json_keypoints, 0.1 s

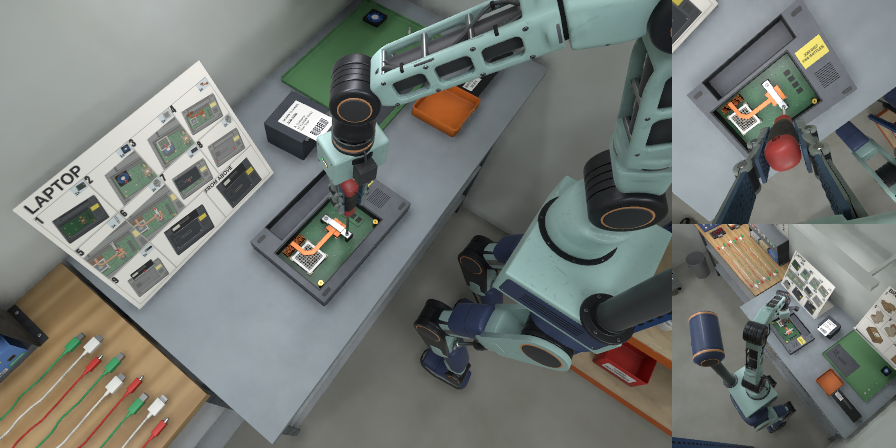R 402 238 183, 0 0 -100, -41 -91 0, 31. Base. Camera 179 574 884, 27 -36 -89, -79 -61 0
{"arm": {"points": [401.8, 238.7, 303.5, 412.1, 261.7, 183.4, 391.0, 214.9, 183.6]}, "base": [0.0, 0.0, 0.000]}

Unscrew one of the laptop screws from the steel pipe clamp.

{"arm": {"points": [401.1, 237.7, 301.5, 400.4, 247.4, 181.4, 402.1, 226.8, 181.5]}, "base": [0.0, 0.2, 0.000]}
